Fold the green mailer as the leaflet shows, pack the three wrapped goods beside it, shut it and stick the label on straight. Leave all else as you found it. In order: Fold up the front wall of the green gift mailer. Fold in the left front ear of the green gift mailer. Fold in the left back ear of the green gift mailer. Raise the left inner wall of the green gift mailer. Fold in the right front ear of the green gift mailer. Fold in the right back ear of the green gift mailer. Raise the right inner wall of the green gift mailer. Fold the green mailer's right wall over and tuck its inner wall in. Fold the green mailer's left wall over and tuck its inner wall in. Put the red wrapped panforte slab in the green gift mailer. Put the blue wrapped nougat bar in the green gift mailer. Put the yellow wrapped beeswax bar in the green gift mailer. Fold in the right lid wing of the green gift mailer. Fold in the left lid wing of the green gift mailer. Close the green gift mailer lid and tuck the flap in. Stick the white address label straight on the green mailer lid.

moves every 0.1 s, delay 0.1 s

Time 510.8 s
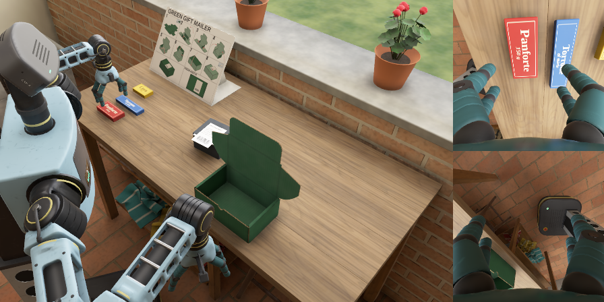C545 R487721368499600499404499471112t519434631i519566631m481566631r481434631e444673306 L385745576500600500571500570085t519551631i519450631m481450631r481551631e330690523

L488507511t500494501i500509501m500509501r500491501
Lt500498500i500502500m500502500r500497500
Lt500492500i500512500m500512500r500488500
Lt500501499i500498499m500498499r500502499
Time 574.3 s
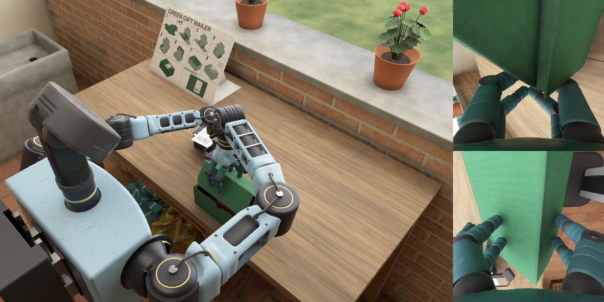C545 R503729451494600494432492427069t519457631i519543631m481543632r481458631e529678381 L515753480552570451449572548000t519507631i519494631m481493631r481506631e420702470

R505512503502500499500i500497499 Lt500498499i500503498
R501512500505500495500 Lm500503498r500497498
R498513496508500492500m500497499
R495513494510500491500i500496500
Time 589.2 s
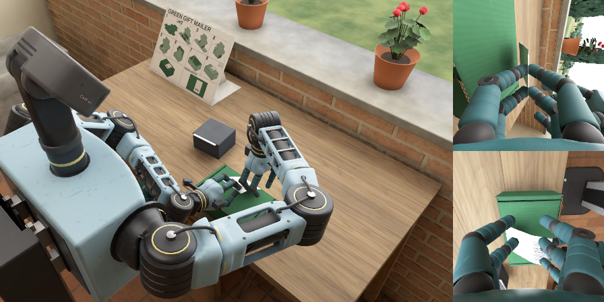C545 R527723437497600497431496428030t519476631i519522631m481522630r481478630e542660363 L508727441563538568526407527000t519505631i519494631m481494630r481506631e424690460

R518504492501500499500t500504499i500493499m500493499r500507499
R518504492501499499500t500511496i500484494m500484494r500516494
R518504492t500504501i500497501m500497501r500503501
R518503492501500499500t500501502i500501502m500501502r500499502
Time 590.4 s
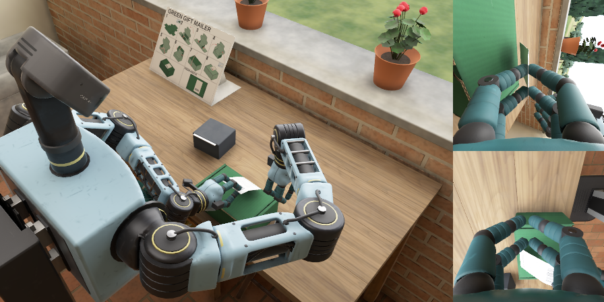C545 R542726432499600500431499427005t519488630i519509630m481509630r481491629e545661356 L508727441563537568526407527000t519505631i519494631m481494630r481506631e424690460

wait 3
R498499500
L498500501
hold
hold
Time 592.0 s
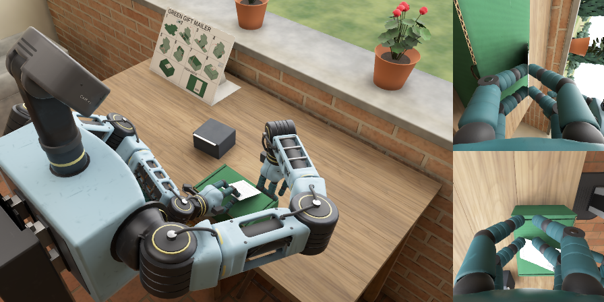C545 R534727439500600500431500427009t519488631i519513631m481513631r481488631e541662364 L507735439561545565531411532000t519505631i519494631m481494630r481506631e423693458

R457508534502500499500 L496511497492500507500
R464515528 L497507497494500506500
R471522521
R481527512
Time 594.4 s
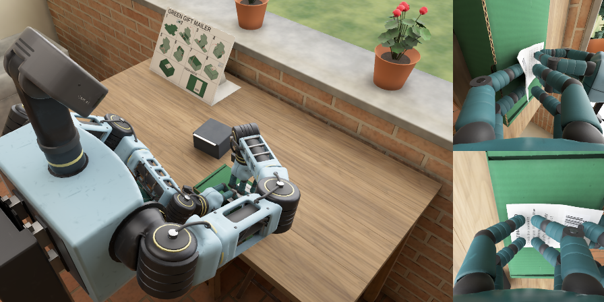C545 R518742452502600502431503428007t519488631i519511630m481511631r481488631e529670377 L506739438557555561538416539013t519514631i519485630m481488630r481513631e423693459

Lt500502500i500498500m500496501r500503500
Rt500497501 Lt500502500
Ri500508502m500507502r500498501 L499499499
Ri500508502 L495499496m500499500
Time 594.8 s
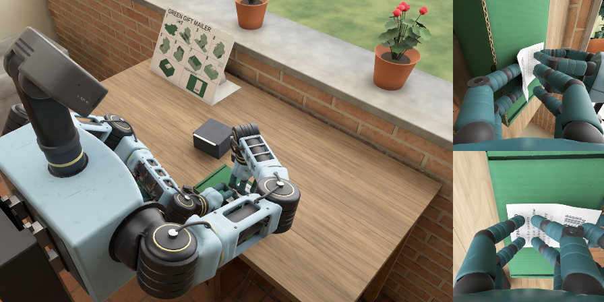C545 R518742452502600502431503428007t518488631i519511631m481511631r481487631e529670377 L506739438557555561538416539018t519516631i519482631m481484631r481516631e423693459

Ri500508503 L490498492
Ri500508503m500507503 L487499489i500501500
Ri500509503r500497502 L485498487
Rm500508503 L484499486
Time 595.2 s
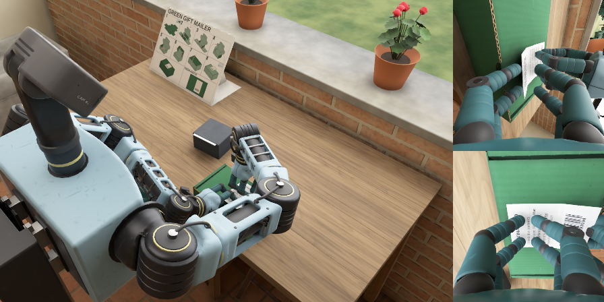C545 R518742452502600502431503428008t518488631i519511631m481512631r481488631e529670377 L502738435557555561538416539017t519516631i519483631m481484631r481516631e422694458

L484498486
Rt500497501i500509503 L484498487
Rr500496501 L485498487
Rt501497501 L489499491
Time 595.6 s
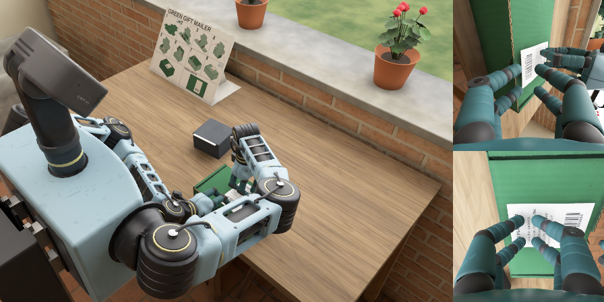C545 R518742452502600502431503428009t518487631i519512631m481512631r481488631e529670377 L498738431558555561538416539017t519516631i519483631m481484631r481516631e421695457

Ri500510503m500508502
Rm500509502 L498500498
hold
Rr500496501
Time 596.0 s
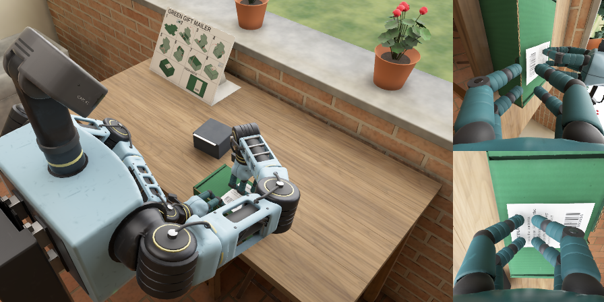C545 R518742452502600502431503428009t519487631i519512631m481513631r481487631e529670377 L496737429557555561538416539017t519516631i519483631m481484631r481516631e420696457

Rm500508503
hold
Rt500498501i500511503
hold
L501500500
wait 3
Rr500498501 L486497516
Rt500495501i500514503m500511503r500495501 L472494533499500501500
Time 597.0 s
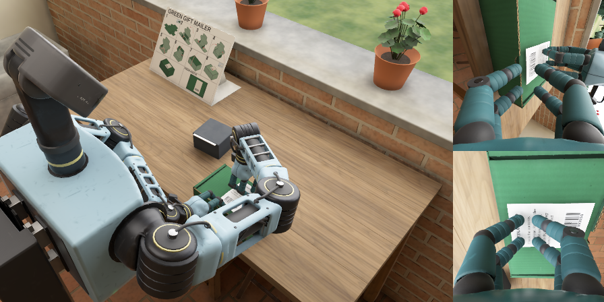C545 R518742452502600502431503428009t519487631i519512631m481513631r481486631e529670377 L496737430557555561538416539017t519516631i519483631m481484631r481516631e420695458

R499507497 L460491547498500502500
R498507497t499492501i500518503m500514502r500492501 L456490552497500503500t500502500i500499501m500498500r500502500e445469540
R497507496t499492501i500518502m500515502r500492500 L458488555496500504500
R496507495t499491501i500520502m500518502r500490501 L461485556494499506500t500504500i500497500m500496500r500504500
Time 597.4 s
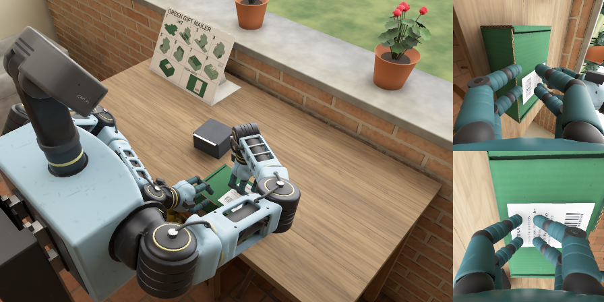C545 R518742452502600502431503428018t518482632i519516631m481516631r481482631e529669377 L483735445556558559540418542019t519517631i519482631m481483631r481517631e404687470

Rt500492500i500520502m500517502r500491500 L467484555493499507500i500497500
R496507494t500490500i500521501m500520501r500491500 L472482553492499508500t500505500i500495500m500495500r500505500
Ri500520501 L477481551492500508500
R497507495t500491499i500518500m500518500r500492499 L480481550492500508500t500505500i500495500m500495500r500505500
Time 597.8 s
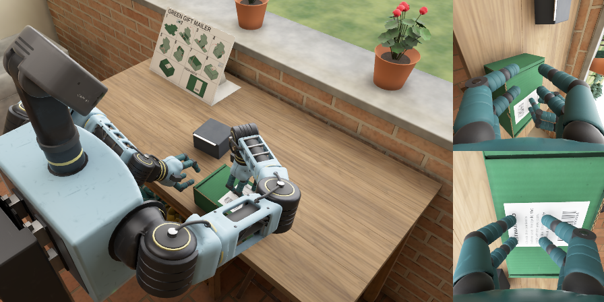C545 R517742451502600502431503428042t518474631i519532632m481529631r481473631e530669377 L473730462551567554546426548028t519522631i519478631m481478631r481522631e386674476

R498506496t500493500i500510500m500511500 L481481549491500508500r500504500
R498506496t500496500i500509499r500498500 L483482546492500508500
R498506496t500502500i500496500m500496500r500504500 L488486534494499506500
R498505496t500510498i500481497m500481497r500516497
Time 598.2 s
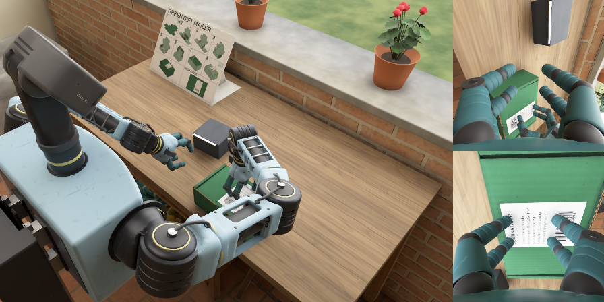C545 R516742450502600502431503428053t518470630i519539631m481535631r481470630e530670376 L467724477545576547553435555035t519525631i519475631m481475631r481525631e374664477

R497505495t500517496i500468494m500470493r500527493
R498505496t500517496i500471493m500471492r500526492
R499504497t500505499i500486497m500487496r500509497 L500499500500500500500
R498502496t500492503i500505503m500508503r500489504
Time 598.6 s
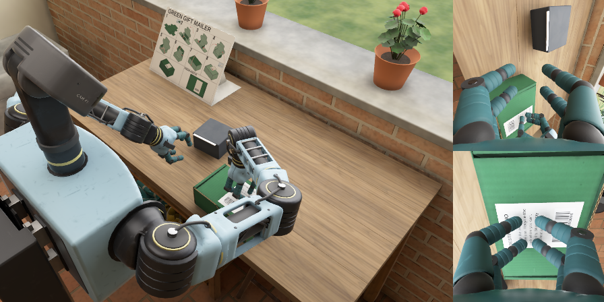C545 R516743450502600502431503428010t518486627i519512626m481509625r481493625e530670376 L467724479544577547553436555035t519525631i519475631m481475631r481525631e373663477

Rt500478504i500524505m500526506r500471506
R497502495t500486504i500515504m500517505r500481505
R499503496t500476503i500525503m500523503r500474503
R499504497t500487502i500515502m500513502r500486502
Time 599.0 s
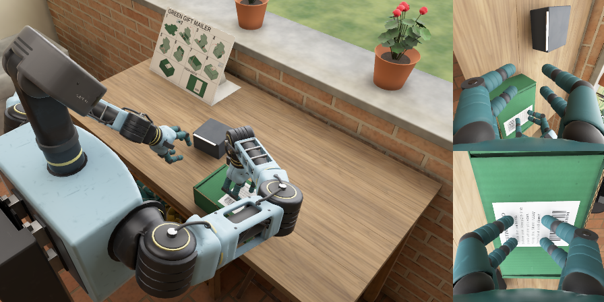C545 R514743449502600502431503428041t518471630i519528630m481527630r481472630e531670375 L466723478544576547553435555035t519525631i519475631m481475631r481525631e372662477

R500505497t500478500i500523500m500522500r500477500
R499505496t500487499i500516499m500515499r500485499
R499505496500500500500t500483498i500519498m500519498r500481498
R498504495t500492499i500517497m500517498r500483498
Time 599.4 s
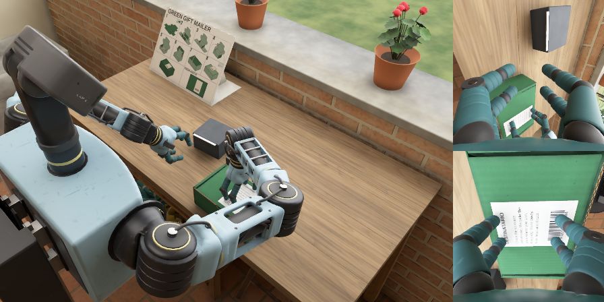C545 R514743448502600502431503428082t518450630i519548630m481547630r481455630e531670375 L466724479544576547553436555035t519525631i519475631m481475631r481525631e372662477

R499503496500500500500t500500501m500513498r500484498
R498502496t500503502i500510499m500511499r500498501
R497502496t500505502i500496502m500506500r500506502
R497502495t500507501i500487503m500491502r500511502
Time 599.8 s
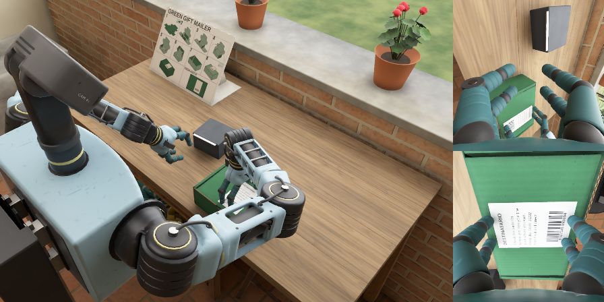C545 R513743448503600503431504428097t518445631i519559630m481561629r481446630e532670374 L467724479544576547553436555035t519526631i519475631m481475631r481525631e372662477

Rt500516501i500474503m500474503r500522502
Rt500525500i500462500m500459500r500535499
Rt500525499i500460497m500459497r500536497
Rt500521500i500468499m500467499r500529499
Rt500517500i500473500m500472500r500524500
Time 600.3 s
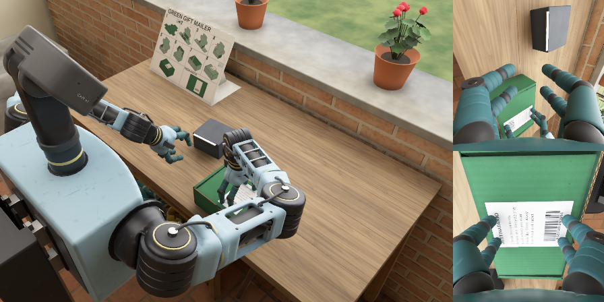C545 R513743447502600503431504428088t518449631i519553631m481553631r481449631e532670374 L466724478544576547553436555035t519526631i519475631m481475631r481525631e372662477

Rt500514501i500477501m500476501r500520501
Rt500512501i500480501m500479501r500517501
Rt500511501i500482501m500481501r500515501
Rt500511501i500484501m500483501r500514501
Rt500510501 L501500498
Rr500513501
hold
Ri500485501
Rm500484501
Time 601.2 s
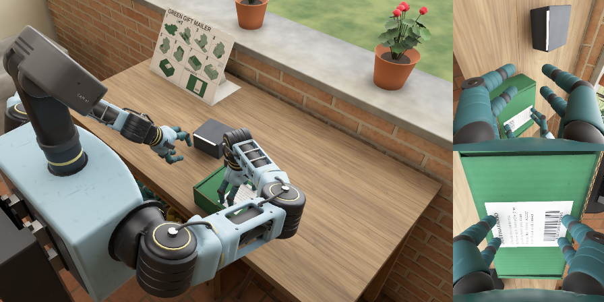C545 R513743447502600503431504428088t518449631i519553631m481553631r481449631e532670374 L467724478544576547553436555035t519525631i519475631m481475631r481525631e373663477

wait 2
R499502499
R499501499
R498499499t500507501i500488501m500488501r500509501
R498496499t500503501i500495501m500494501r500503501
R499491499t500499500i500499500m500499500r500499500
R499482499r500499500
R500467498i500502500m500502500
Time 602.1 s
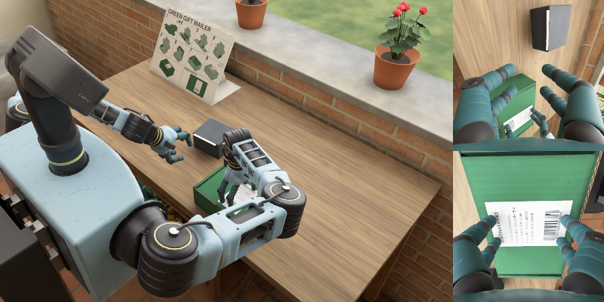C545 R513741448502600502431503428086t518449631i519551631m481551631r481449631e532669374 L467724478544577547553436555035t519525631i519475631m481475631r481525631e373663477

R502453496
R512452485i500501500
R522458473
R533471460
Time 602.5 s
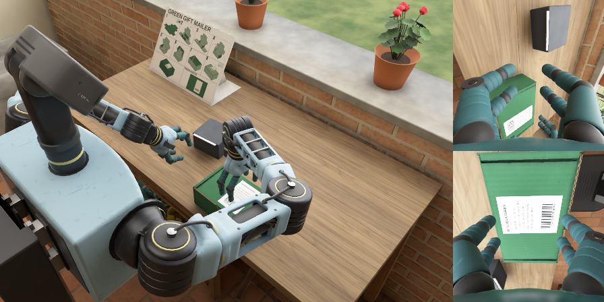C545 R514729446502600503431504428088t518448631i519552631m481552631r481448631e537663370 L467724478544576547553436555035t519525631i519475631m481475631r481525631e373663477

R539481452
R543487448
R544490447
R544491447
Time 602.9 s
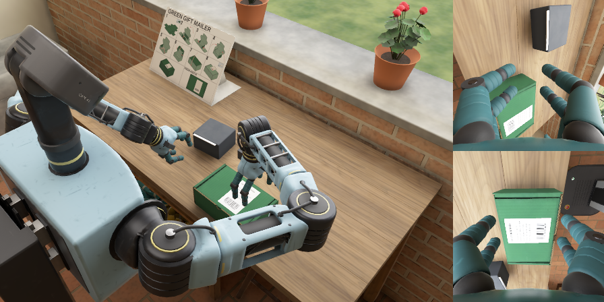C545 R526722432502600503431504428088t518448631i519552631m481552631r481448631e545660354 L467724478544576547553436555035t519525631i519475631m481475631r481525631e373663477

R544491447
R544491446
R542492448e506490449
R531494461
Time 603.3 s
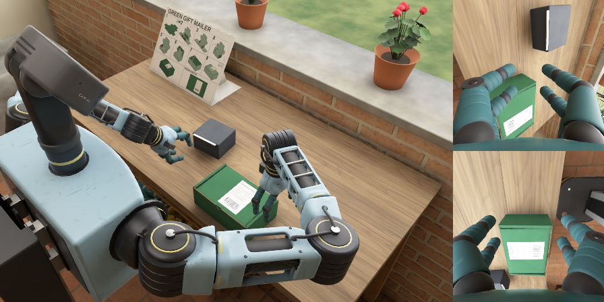C545 R540720416502600503431504428088t518448631i519552631m481552631r481448631e549658337 L467724478544576547553436555035t519525631i519475631m481475631r481525631e373663477

hold
hold
hold
hold
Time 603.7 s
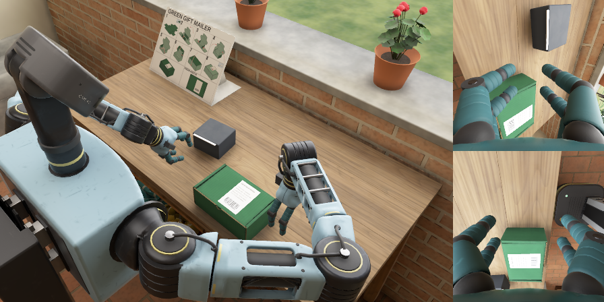C545 R546719409502600503431503428088t518448631i519552631m481552631r481448631e550656331 L467724478544576547553436555035t519525631i519475631m481475631r481525631e373663477

hold
hold
hold
R500500499
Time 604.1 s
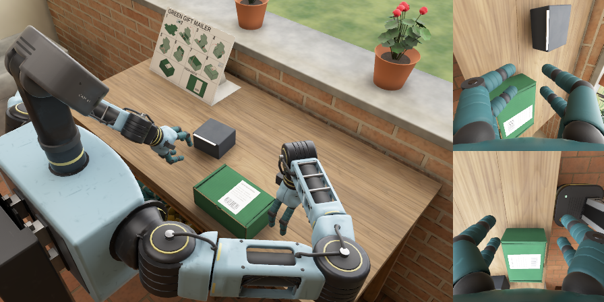C545 R546719409502600502431503428088t518448631i519552631m481552631r481448631e550656331 L467724478544576547553436555035t519526631i519475631m481475631r481525631e373663477

R500500499
hold
hold
hold
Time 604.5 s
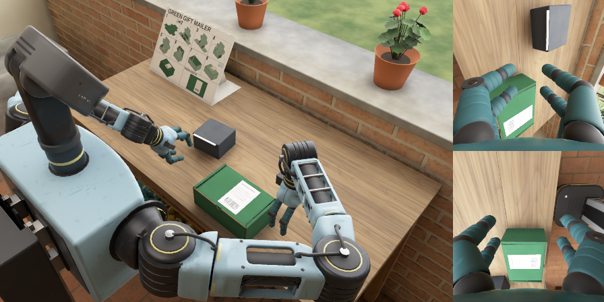C545 R546719409502600502431503428088t518448631i519552631m481552631r481448631e550656331 L467724478544577547553436555035t519526631i519475631m481475631r481525631e373663477

hold
hold
hold
hold
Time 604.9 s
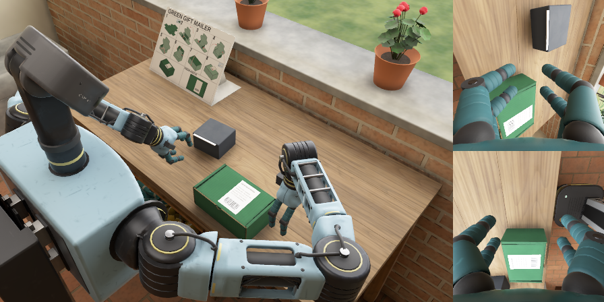C545 R546719409502600502431503428088t518448631i519552631m481552631r481448631e550656331 L467724478544577547553436555035t519525631i519475631m481475631r481525631e373663477

done
